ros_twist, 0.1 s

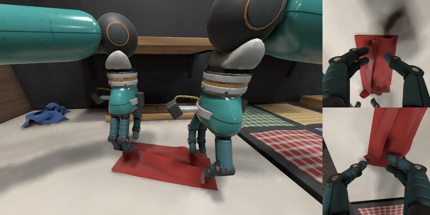R 363 -112 64, 6 1 -100, 100 0 6, 39, tips 0 -28 146, 12 28 147, -12 27 147. L 442 51 59, 1 0 -100, 95 -31 1, 30, tips 0 24 146, 12 -23 147, -12 -23 147. Base. Head -5 22. Camera 200 -8 249, 92 -8 -38, -9 -100 0

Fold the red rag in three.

right_twist: {linear: {x: -0.016, y: -0.001, z: 0.001}, angular: {x: 0.00, y: -0.08, z: 0.52}}
right_gripper: {position: 0.039}
right_thumb: {thumb_x: 0.000, thumb_y: 0.000, thumb_z: 0.000}
right_index: {index_x: 0.000, index_y: 0.000, index_z: 0.000}
right_middle: {middle_x: 0.000, middle_y: 0.000, middle_z: 0.000}
left_twist: {linear: {x: 0.001, y: 0.012, z: -0.005}, angular: {x: 0.00, y: 0.00, z: 0.07}}
left_gripper: {position: 0.030}
left_thumb: {thumb_x: 0.000, thumb_y: 0.000, thumb_z: 0.000}
left_index: {index_x: 0.000, index_y: 0.000, index_z: 0.000}
left_middle: {middle_x: 0.000, middle_y: 0.000, middle_z: 0.000}
cmd_vel: {linear: {x: 0.000, y: 0.000}, angular: {z: 0.00}}
head: {pan: 0.00, tilt: 0.00}
